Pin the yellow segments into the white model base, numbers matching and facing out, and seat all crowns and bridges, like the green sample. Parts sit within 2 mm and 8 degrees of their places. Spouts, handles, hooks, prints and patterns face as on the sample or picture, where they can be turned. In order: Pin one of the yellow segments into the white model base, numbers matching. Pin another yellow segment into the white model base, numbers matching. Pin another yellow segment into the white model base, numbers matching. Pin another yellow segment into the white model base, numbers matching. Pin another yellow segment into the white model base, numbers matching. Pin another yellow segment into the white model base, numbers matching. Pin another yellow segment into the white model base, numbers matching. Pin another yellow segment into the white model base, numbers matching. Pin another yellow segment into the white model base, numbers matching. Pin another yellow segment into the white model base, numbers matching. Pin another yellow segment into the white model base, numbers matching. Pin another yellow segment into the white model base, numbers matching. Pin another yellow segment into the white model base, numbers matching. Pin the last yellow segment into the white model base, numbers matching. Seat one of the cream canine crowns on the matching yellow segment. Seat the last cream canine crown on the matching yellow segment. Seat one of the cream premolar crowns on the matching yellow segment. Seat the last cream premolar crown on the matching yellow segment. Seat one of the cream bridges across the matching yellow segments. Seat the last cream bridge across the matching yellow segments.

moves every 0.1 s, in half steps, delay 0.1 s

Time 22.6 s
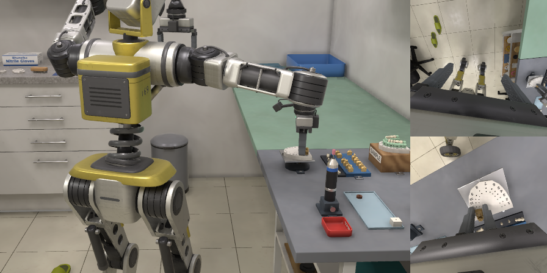C519 R575637619500600500515500599019e562568549 L473571690500600500595500470110e402522685

R498496499
R498478499
R506460500500504500500
R534464503500528500503e503504505
R565478505500554500500e510502515
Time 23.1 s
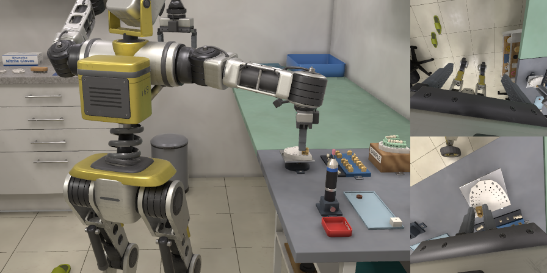C519 R576632619500600500516500599019e562568548 L473571690500600500595500470110e402522685

R588490505500570500500e517498527
R598498505500578500500e522490535
R604502507500580500500e525486544
R604508507500580500500e526486550
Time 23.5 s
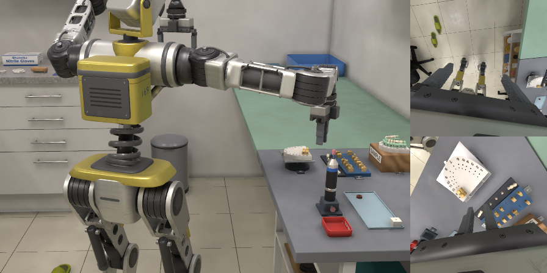C519 R593629620500600500561500579022e565568554 L473571690500600500595500470110e402523685

R602516507498580499500
R596526505499580498500
R576540504499570498500
R551546503501554498500
